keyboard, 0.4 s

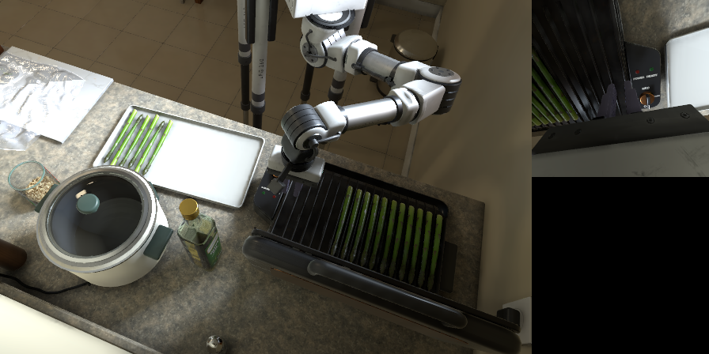R 83 738 386, -1 100 -4, -95 1 33, 16. Base. Camera 1756, 3 87 49, 100 -3 0

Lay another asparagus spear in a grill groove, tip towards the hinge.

> a98 f6 w50 q1
